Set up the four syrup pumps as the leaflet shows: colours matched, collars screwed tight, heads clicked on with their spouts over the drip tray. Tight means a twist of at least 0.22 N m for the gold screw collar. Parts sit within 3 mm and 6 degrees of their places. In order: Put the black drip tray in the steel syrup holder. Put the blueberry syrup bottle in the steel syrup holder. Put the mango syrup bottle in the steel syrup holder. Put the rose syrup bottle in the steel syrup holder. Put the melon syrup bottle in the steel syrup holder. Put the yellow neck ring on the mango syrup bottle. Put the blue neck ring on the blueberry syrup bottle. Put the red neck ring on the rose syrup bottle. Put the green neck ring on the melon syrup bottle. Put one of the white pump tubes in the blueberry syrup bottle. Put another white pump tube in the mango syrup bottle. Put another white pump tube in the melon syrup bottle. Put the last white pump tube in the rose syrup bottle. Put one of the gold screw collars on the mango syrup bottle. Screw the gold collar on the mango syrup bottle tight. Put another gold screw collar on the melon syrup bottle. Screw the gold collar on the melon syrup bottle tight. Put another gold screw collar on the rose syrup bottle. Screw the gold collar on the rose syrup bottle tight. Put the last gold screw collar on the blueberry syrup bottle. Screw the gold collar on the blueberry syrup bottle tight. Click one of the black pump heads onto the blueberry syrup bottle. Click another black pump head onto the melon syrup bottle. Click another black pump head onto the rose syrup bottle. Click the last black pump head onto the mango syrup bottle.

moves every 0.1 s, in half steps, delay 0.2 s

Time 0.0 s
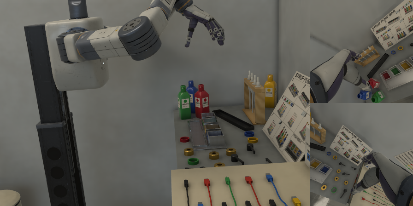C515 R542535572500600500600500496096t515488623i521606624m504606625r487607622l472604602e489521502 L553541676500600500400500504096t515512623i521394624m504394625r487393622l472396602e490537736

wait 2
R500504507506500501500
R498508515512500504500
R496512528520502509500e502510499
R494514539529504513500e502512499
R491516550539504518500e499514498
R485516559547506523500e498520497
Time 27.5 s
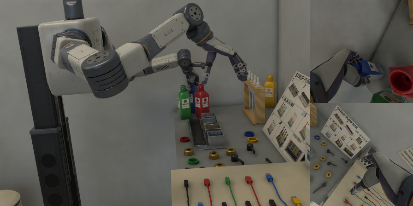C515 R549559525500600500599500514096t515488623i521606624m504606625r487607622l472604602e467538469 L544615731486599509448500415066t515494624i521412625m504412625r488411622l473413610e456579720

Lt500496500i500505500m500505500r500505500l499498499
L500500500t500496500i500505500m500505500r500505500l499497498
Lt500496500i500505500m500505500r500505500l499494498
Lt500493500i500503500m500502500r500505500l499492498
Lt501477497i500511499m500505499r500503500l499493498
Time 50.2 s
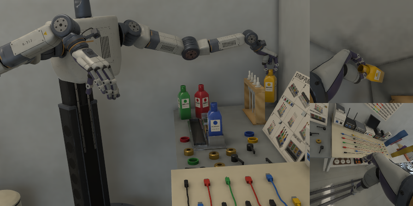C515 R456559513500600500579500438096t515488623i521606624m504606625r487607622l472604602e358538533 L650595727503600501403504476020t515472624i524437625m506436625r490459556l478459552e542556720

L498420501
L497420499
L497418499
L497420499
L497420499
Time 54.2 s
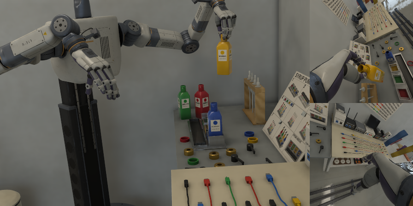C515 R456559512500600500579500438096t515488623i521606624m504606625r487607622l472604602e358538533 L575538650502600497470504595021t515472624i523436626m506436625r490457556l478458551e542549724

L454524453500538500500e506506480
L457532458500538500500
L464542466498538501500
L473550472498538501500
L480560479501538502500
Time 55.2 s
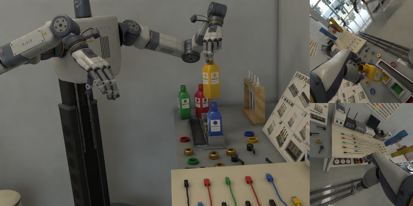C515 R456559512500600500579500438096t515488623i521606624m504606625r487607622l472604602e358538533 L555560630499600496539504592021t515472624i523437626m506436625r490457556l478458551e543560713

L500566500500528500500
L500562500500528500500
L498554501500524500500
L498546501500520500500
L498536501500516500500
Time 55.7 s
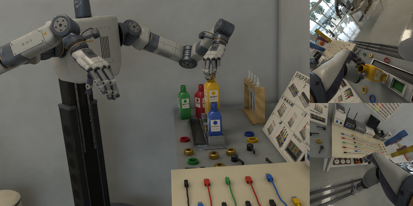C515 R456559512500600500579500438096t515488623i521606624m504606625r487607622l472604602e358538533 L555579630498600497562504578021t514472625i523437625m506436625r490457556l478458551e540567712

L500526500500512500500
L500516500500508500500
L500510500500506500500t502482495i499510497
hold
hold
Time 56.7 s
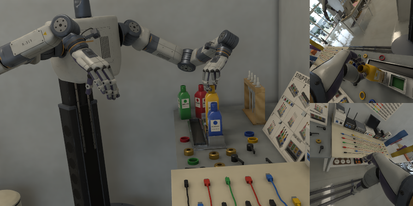C515 R456559512500600500579500438096t515488623i521606624m504606625r487607622l472604602e358538533 L555590630497600497573504568021t514472625i524437625m506436625r490457556l478458551e539571710

hold
hold
hold
hold
Lt503482495
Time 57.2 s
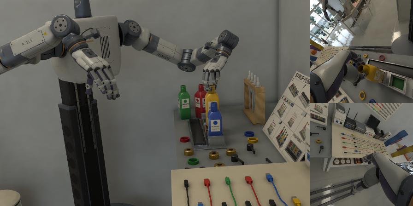C515 R456559512500600500579500438096t515488623i521606624m504606625r487607622l472604602e358538533 L555590630497600497573504568021t514472625i524437625m506436625r490457556l478458551e539571710

hold
L497498499
L496500500499496498500
L496502500500494500500
L497502502500496500500
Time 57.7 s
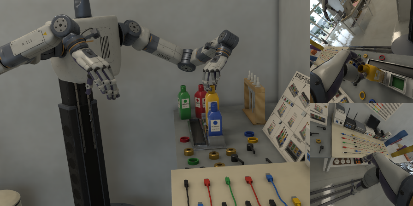C515 R456559512500600500579500438096t515488623i521606624m504606625r487607622l472604602e358538533 L555590630497600497573504568021t515472625i524437626m506436625r490457556l478458551e539571710

L498504501500498500500
L500506500
L500508500
L497508499
L497508499
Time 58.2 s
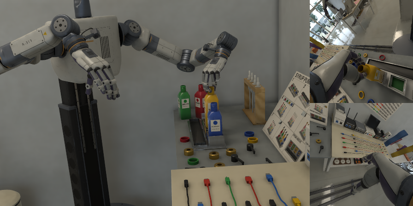C515 R456559512500600500579500438096t515488623i521606624m504606625r487607622l472604602e358538533 L555592630497600497571504571021t515472625i524437626m506436625r490457556l478458551e538571711

L498508501
L500508500
L499508498
L499508498
L499508498
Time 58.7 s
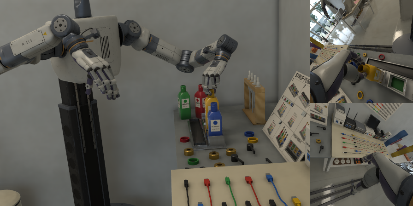C515 R456559512500600500579500438096t515488623i521606624m504606625r487607622l472604602e358538533 L555595630497600497571504571021t515472625i524437626m506436625r490457556l478458551e537572711

L499508498
L497508499
L497508499
L499508498
L499508498
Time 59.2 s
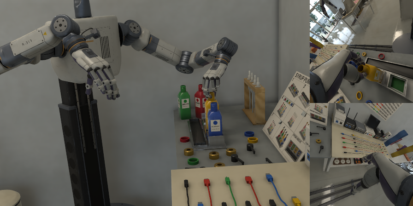C515 R456559512500600500579500438096t515488623i521606624m504606625r487607622l472604602e358538533 L555598629497600497571504571021t515472625i524437626m506436625r490457556l478458551e536573711

L500508500
L500508500
L499508498
L497508499
L498508501
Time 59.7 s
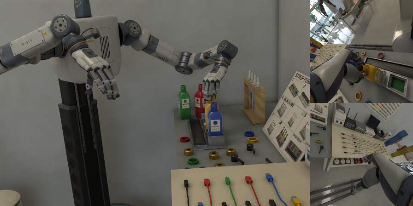C515 R456559512500600500579500438096t515488623i521606624m504606625r487607622l472604602e358538533 L555601629497600497571504570021t515472625i524437626m506436625r490457556l478458551e536574711

L500508500
L500508500
L500508500
L500496500
hold
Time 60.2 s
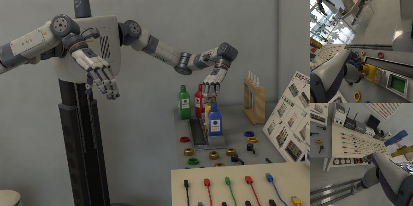C515 R456559513500600500579500438096t515488623i521606624m504606625r487607622l472604602e358538533 L554603629497600497571504570020t515472625i524437626m506436625r490457556l478458551e535575712

hold
L500498500
hold
hold
Lt502485496i498509497m500506498
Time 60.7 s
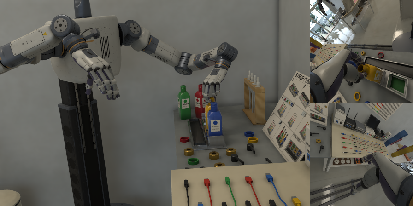C515 R456559512500600500579500438096t515488623i521606624m504606625r487607622l472604602e358538533 L554603629497600497571504570021t515472625i524437626m506436625r490457556l478458551e535575712

Lt501494498i499504499m500502499
Lt500501500i500499500m500499500
L500492500t500503500i500497500m500497500
L500474500t500504500i500495500m500495500
L499456498t500507500i500491500m500492500r500501504l501502502
L495448484t500505500m500494500l500501502
L489448467502500499500t500502500i500496500r500502507l500501504
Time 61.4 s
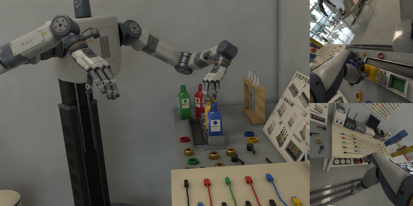C515 R456559512500600500579500438096t515488623i521606624m504606625r487607622l472604602e358538533 L555600629497600497571504570029t515476625i523433626m506432625r490457556l478458551e536574711

L479452440l500501503
L471458416503500498500r500500503l501503504
L469464404r500500502l501502503
L467468402502500499500r500500502l501501504
L469470404501500497500
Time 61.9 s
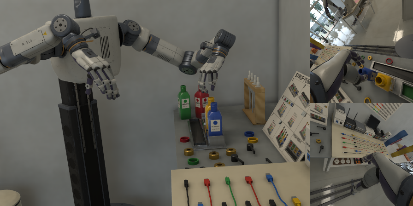C515 R456559513500600500579500438096t515488623i521606624m504606625r487607622l472604602e358538533 L550587615499600499571502571037t515480625i524427626m506427625r490459563l479461556e540572699

L471472408501500497500r500500502
L475478422r500501501
L479484440
L489490467
hold
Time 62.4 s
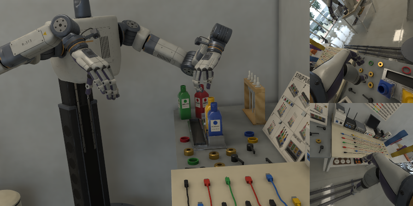C515 R456559512500600500579500438096t515488623i521606624m504606625r487607622l472604602e358538533 L542580592500600500571500570037t515480625i524427626m506427625r490460566l479461559e541570676

L501500502500500500500
hold
hold
B501499504
B503497512
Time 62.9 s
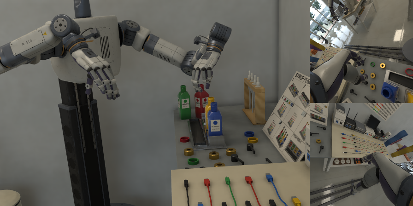C515 R456559513500600500579500438096t515488623i521606624m504606625r487607622l472604602e358538533 L541579589500600500571500571037t515480625i524427626m506427625r490460566l479461559e541569672

B505495521
B507493529
B508492537
B510489544
B512486551
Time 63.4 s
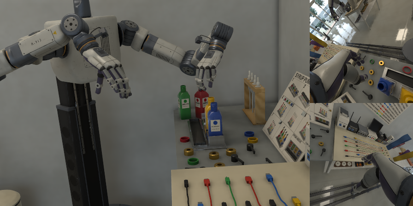C515 R466559512500600500583500444096t515488623i521606624m504606625r487607622l472604602e365538527 L546579595500600500566500575037t515480625i524427626m506427625r490460566l479461559e540569676

B513484558
B514482564
B515479570
B514476574
B513474577
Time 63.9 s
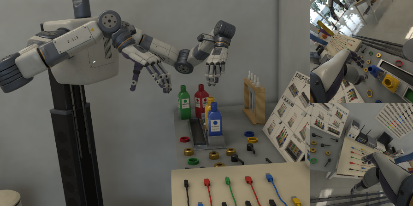C515 R492559515500600500592500460096t515488623i521606624m504606625r487607622l472604602e393538510 L556579611500600500550500586037t515480625i524427626m506427625r490460566l479461559e534569691

B513473579
B512472580
B510470582
B507469583
B505469581
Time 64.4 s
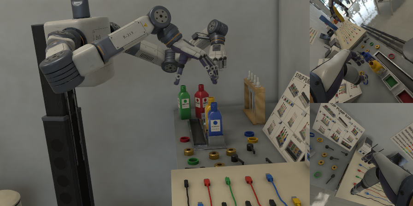C515 R528559528500600500599500489096t515488623i521606624m504606625r487607622l472604602e434538494 L561579638500600500523500597037t515480625i524427626m506427625r490460566l479461559e517569708

B504470579
B502471577
B500472574
B499475569
B498477565
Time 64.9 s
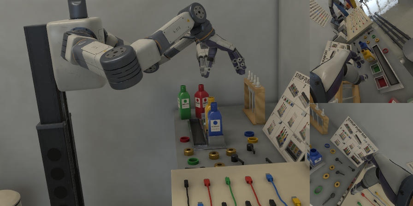C515 R556559553499600500598501522096t515488623i521606624m504606625r487607622l472604602e475538490 L551579668500600500490500599037t515480625i524427626m506427625r490460566l479461559e489569719

B497480558
B496482552
B496485546
B496488537
B497491530
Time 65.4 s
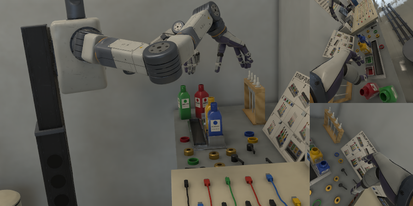C515 R566559575499600500590500543096t515488623i521606624m504606625r487607622l472604602e503538496 L535579686500600500468500595037t515480625i524427626m506427625r490460566l479461559e463569722

B498494521
B498496513
hold
hold
hold
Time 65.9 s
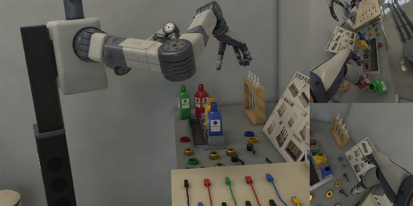C515 R568559585500600500586500551096t515488623i521606624m504606625r487607622l472604602e514538501 L527579692500600500460500592037t515480625i524427626m506427625r490460566l479461559e450569722

hold
L500500500
hold
hold
hold
Lt500504501i500494501m500497501r500500502
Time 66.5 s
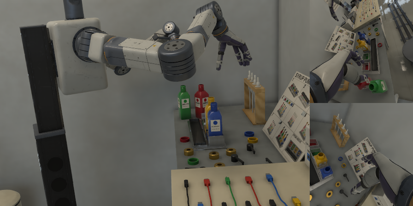C515 R568559584500600500586500551096t515488623i521606624m504606625r487607622l472604602e514538500 L528579692500600500460500592037t515480625i524427626m506427625r490460566l479461559e450569722

Lt500514502i499484502m500488502r500503513l501502507
Lt500525500i498473500m499477502r498486542l500498529
Lt501527497i498474497m498476500r496453553l496472547
Lt501519497m498478498r497434540l493443538
Lr499446514l493440515
Lt500504499r501478500l497463497
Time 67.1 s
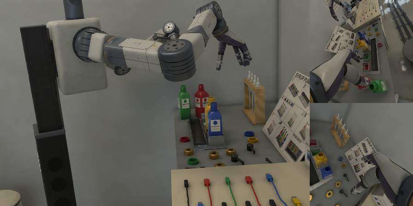C515 R568559584500600500586500551096t515488623i521606624m504606625r487607622l472604602e514538500 L528579692500600500460500592083t515502625i522401626m505407627r488449608l479459590e450569721

Lr501491498l500486495
L504502502t500496501i500503500m500504500r500503499l500499500
L522510510500496500500i500503500l499500500
L543520520500494500500t500494501i500502500m500505500l499502501
L563530529500490500500t500495501i500498499m500505500r500503500
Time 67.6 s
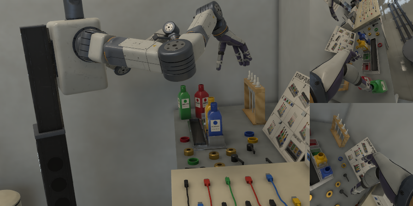C515 R568559584500600500586500551096t515488623i521606624m504606625r487607622l472604602e514538500 L528579692500600500460500592096t515511623i521399626m504395625r488396622l473400604e450569721

L575536533500488500500i500496498
L578542534500486500500i500496498m500503500
L574542532502488499500t500497500i500493498m500499500
L556540526502490499500t500492501i500496499m500501500
L539536518t499500499i500496498
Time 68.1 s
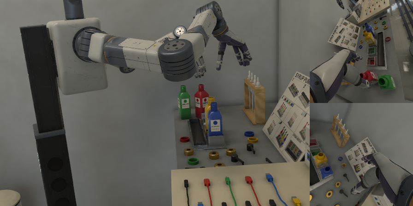C515 R568559584500600500586500551096t515488623i521606624m504606625r487607622l472604602e514538500 L542586698499600499453500588086t515504625i521405627m504402625r487402622l472402605e460566717

L518522510
hold
L500500500t500502500
hold
Lt500499500i500493498l500497498
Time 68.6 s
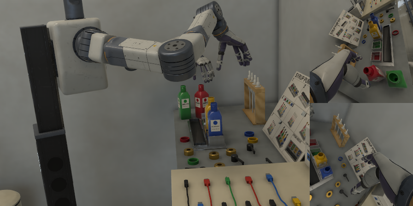C515 R568559584500600500586500551096t515488623i521606624m504606625r487607622l472604602e514538500 L553594703499600500448500585084t515503624i521405627m504403625r487402622l472402605e466563713

Lt500492501i500495499m500502500
Lt500501500i500497498m500500499l500499500
L500500500t500502500m500499500l500502501
Li500502499m500499500l501500500
Ll500502501
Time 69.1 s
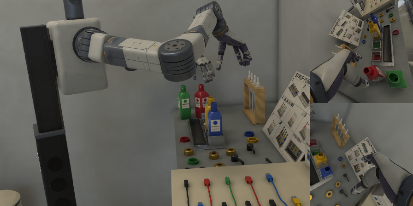C515 R568559584500600500586500551096t515488623i521606624m504606625r487607622l472604602e514538500 L553595703500600500448500585082t515500625i521401626m504404625r487402622l472399604e466563713

Ll500501501
Li500501500m500501500r500501500l500499500
L502514499t500496500i500505500m500505500r500505500l500501500
L502536496502498499500m500505500r500505500l500503501
L502556496t500496500i500505500m500505500r500505500l500505502
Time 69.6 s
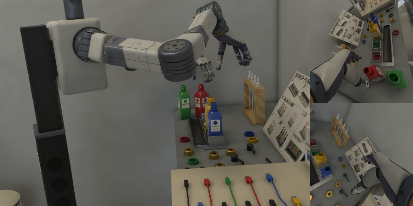C515 R568559584500600500586500551096t515488623i521606624m504606625r487607622l472604602e514538500 L553595703500600500448500585085t515503625i521404625m504403625r487403622l472400605e466563712

L502564499t500496500i500505500m500505500r500505500l500505502
L500568500t500496500i500505500m500505500r500505500l500506502
L500570500i500505500m500505500r500505500l500505501
L500560500t500496500i501505500m500505500r500505500l500503500
L500544500i501505500m500505500r500505500l499500499
